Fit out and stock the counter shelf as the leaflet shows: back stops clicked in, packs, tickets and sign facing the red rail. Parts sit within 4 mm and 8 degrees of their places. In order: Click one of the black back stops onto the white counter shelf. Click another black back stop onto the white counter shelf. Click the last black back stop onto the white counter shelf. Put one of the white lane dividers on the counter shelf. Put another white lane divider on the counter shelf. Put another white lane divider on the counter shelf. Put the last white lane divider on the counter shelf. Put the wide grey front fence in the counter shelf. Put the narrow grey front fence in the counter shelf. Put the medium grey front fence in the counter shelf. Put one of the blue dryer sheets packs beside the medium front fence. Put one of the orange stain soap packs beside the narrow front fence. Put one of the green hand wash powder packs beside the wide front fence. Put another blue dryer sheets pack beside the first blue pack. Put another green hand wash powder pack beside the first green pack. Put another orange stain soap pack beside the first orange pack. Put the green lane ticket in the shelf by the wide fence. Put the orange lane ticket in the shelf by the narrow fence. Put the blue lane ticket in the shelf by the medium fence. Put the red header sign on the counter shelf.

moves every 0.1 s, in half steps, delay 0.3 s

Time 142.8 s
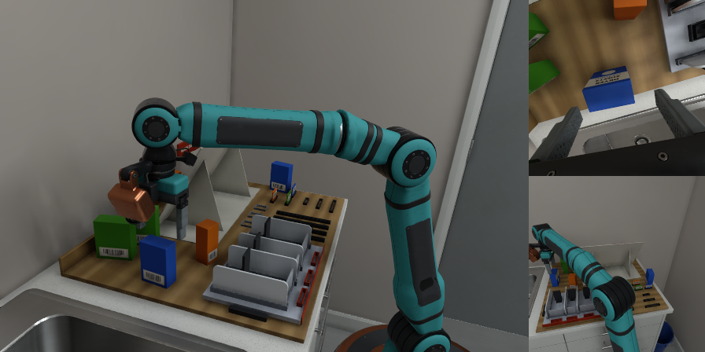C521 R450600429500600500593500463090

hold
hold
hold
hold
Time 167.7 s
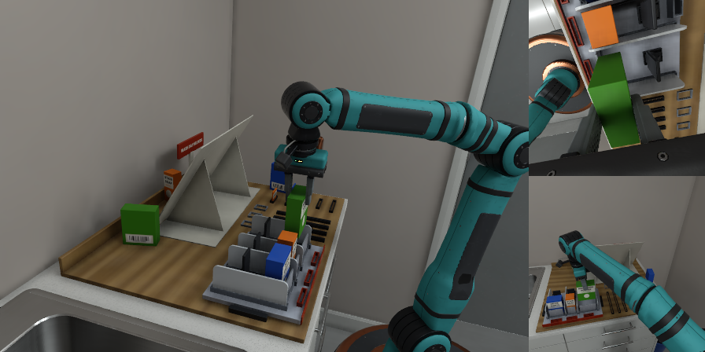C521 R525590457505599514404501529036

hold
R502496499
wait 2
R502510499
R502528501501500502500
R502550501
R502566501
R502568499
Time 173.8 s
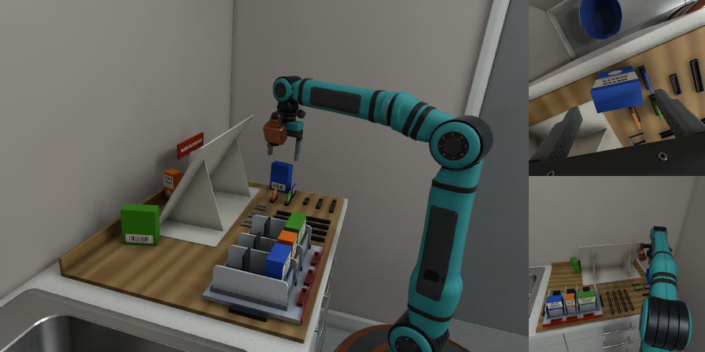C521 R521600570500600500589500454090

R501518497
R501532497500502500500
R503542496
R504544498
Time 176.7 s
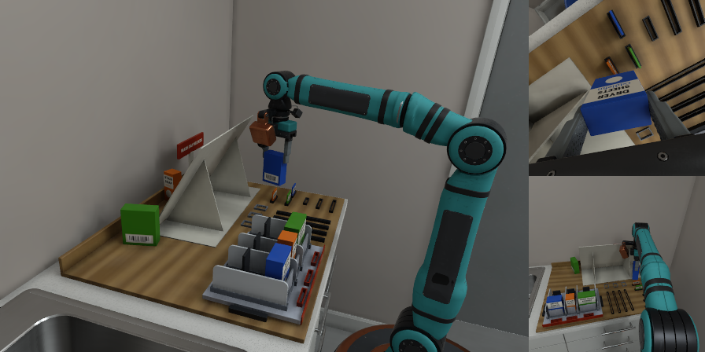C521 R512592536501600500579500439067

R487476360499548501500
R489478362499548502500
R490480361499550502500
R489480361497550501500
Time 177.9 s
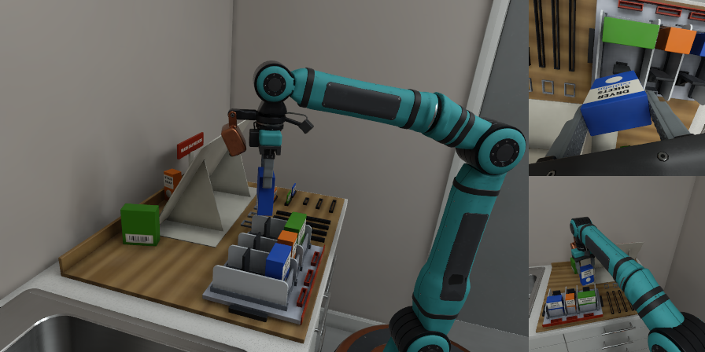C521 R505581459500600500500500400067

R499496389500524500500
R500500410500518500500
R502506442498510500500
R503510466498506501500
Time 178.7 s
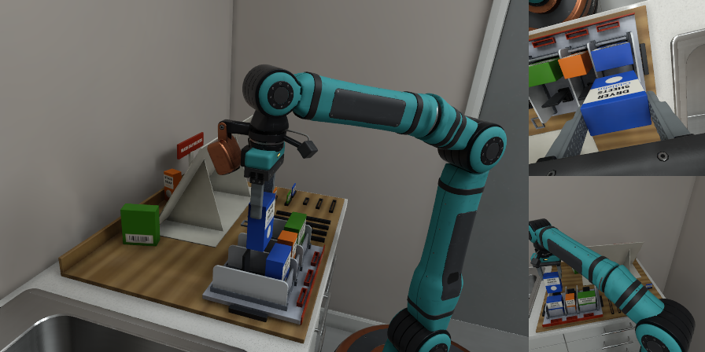C521 R503581423499600500471500404067

hold
hold
hold
R502498506
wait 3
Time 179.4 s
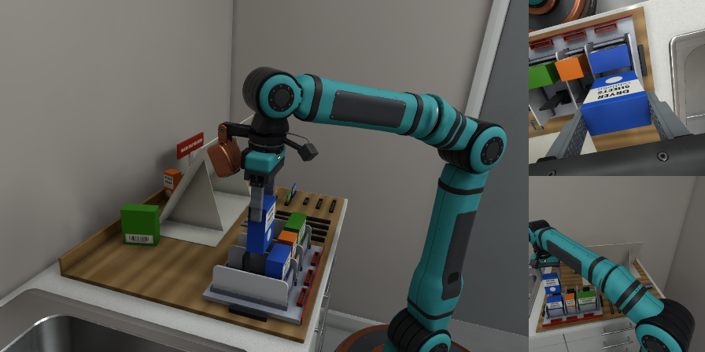C521 R503581423499600500471500404067

R504512501
R504528501
R504552501
R504568501
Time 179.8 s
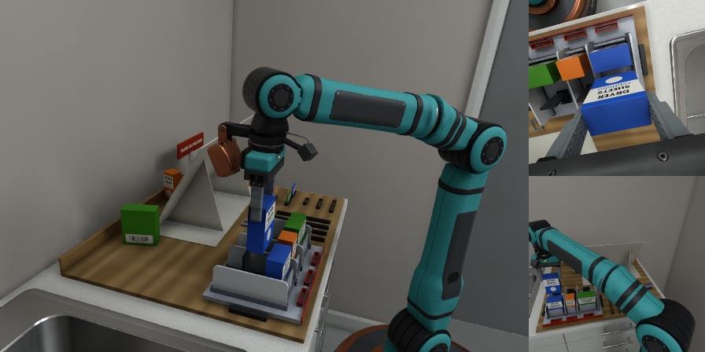C521 R503582423499600500471500404067

R502578501
R502578501
R502572501
R502562501
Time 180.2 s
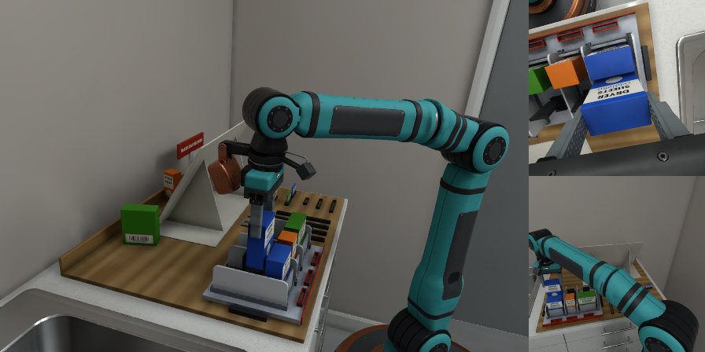C521 R504594423500600500471500404067

R502544501
R502526501
R502510501
hold
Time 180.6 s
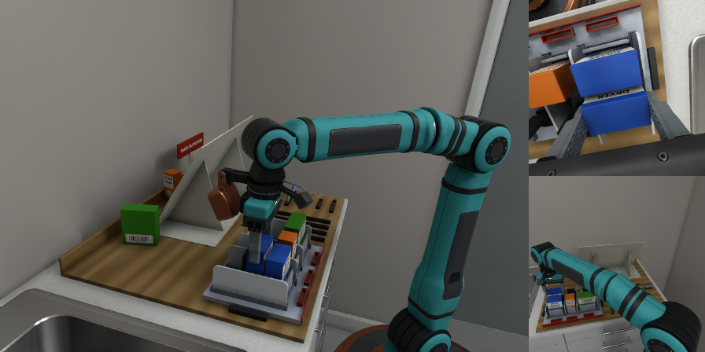C521 R504607423500600500471500404067

hold
R501498502500500500508
hold
hold
hold
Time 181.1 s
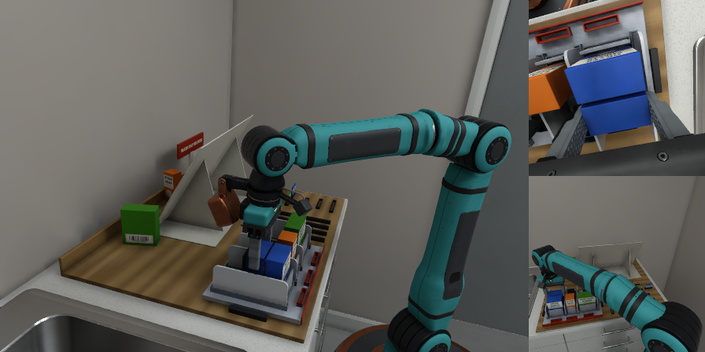C521 R504608423499600500471500404067

R502494501
R502482501
R502464501
R495434504500496500500
R483412512499488498500
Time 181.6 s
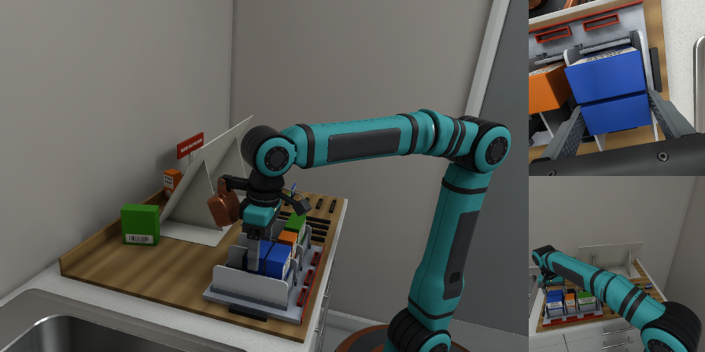C521 R504608423500600500471500404075

R456420528499472496500
R433444543498458494533
R415472553498446490500
R409490559501438490500
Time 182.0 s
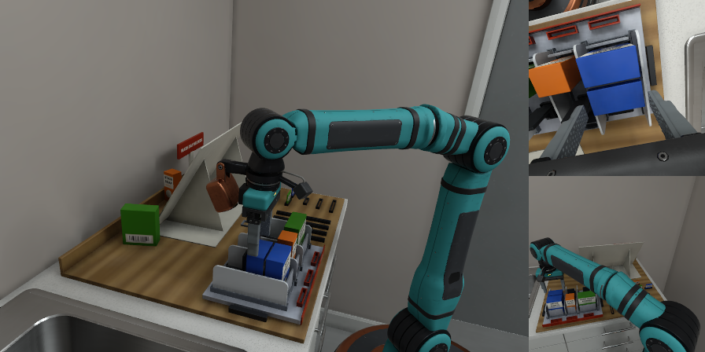C521 R502596424500600500476500403075

R411500560501432488500
R415504557503430488500
R417504555504430489500
R419504555505430491500
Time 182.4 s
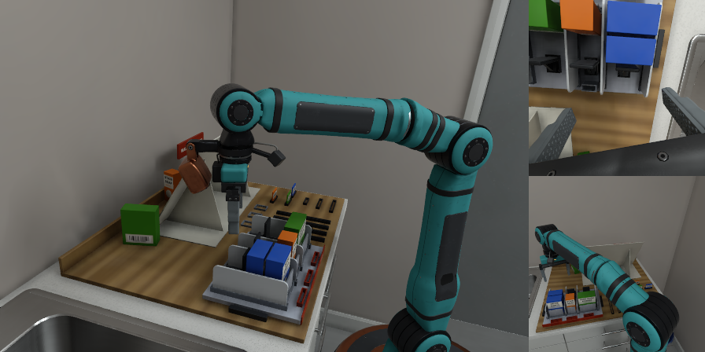C521 R486591434506600500511500401108

R420502555506428492500
R420502556508428491500
R420504555510428493500
R417506556511430494500
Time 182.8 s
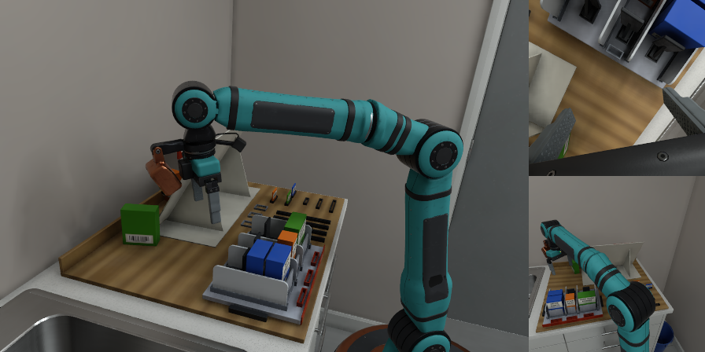C521 R470592444512599507554499416108

R413508558512430495500
R409512558511432495500
R408516558510438497500
R411520554510446498500
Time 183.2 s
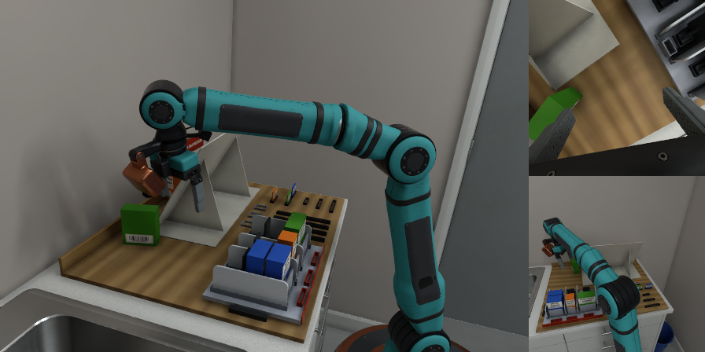C521 R454593454511598518586500450108

R423518545508456500500
R435516536506468499500
R456512525504480502500
R473508515502490502500
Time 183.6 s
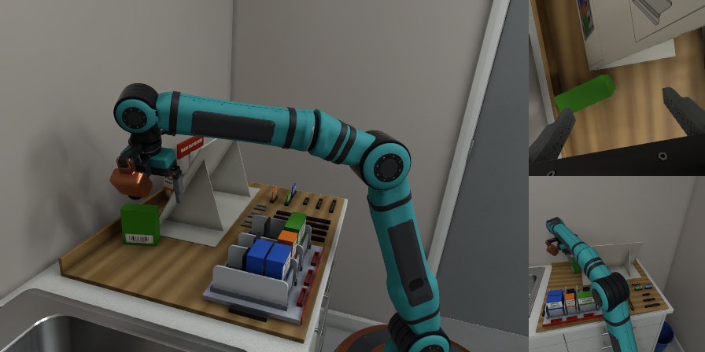C521 R434597466503596528599499490108

hold
R496500502
R500498500500500500500
R502498500
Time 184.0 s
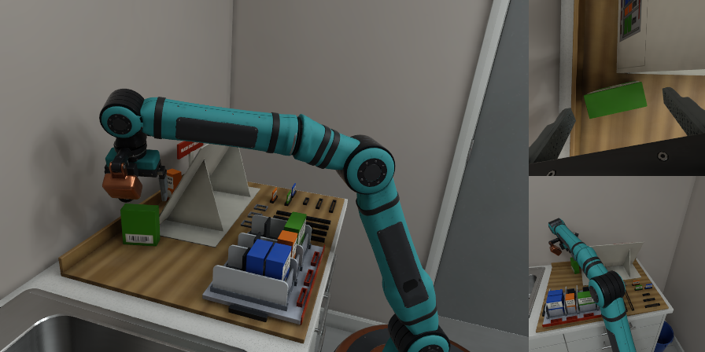C521 R428599469500596530600500499108

hold
hold
hold
hold
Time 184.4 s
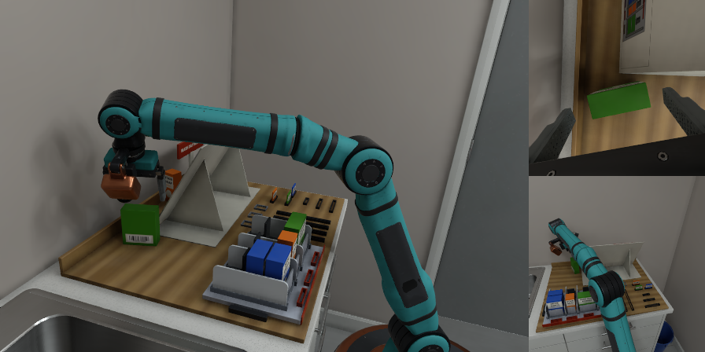C521 R428599469501595530600500499108

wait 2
R504506500
R504518500500498500500
R502534500
R502544500
R502546500
R502538500500500500483
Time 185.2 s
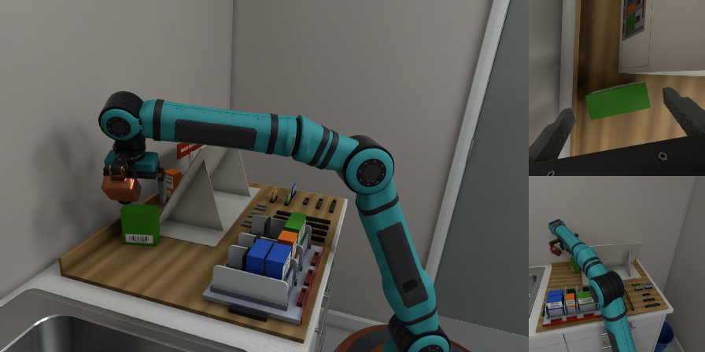C521 R428602469500595530600500500108

R502526500
R502516502
R502508502
hold
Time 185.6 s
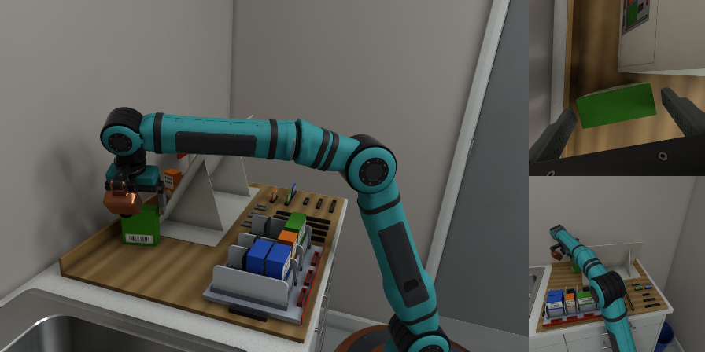C521 R428610469500595530600500500091

hold
hold
R502496500500500502497
hold
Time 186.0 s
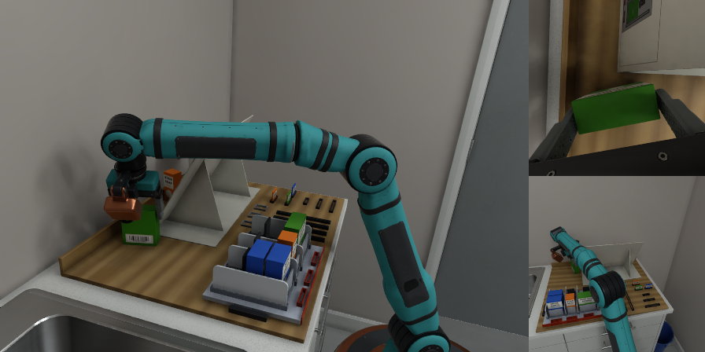C521 R428612469501595530600499500091

R504496500500500500497
hold
R502498502500500500497
hold
R504490500500502500500
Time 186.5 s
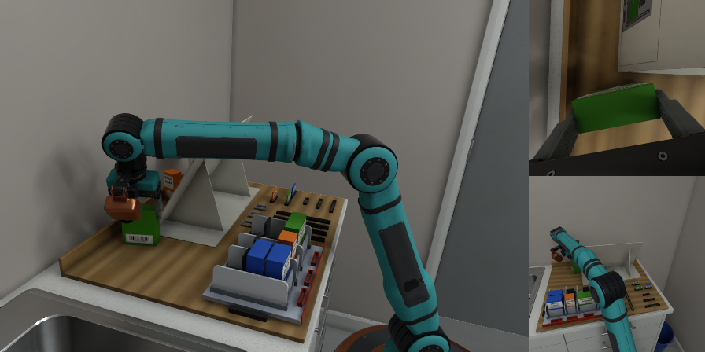C521 R428612469500595530600500500086

R506476496500504500500
R520458480500516500500
R543448455500534500500
R563448435500552500500
R575450426500562500500
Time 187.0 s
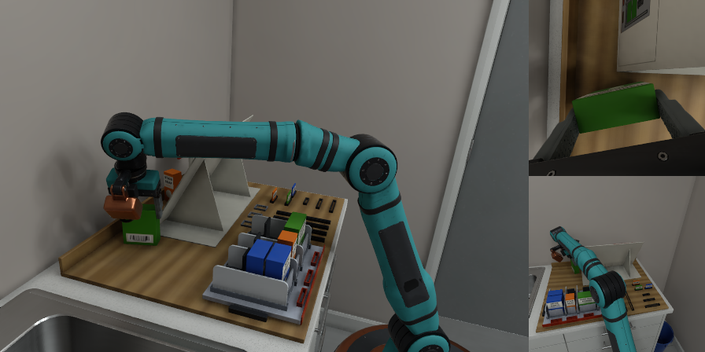C521 R428610468501595530600500498085

R581456425500566500500
R584460428500570500500
R586462432500570500500
R589460442498572501500
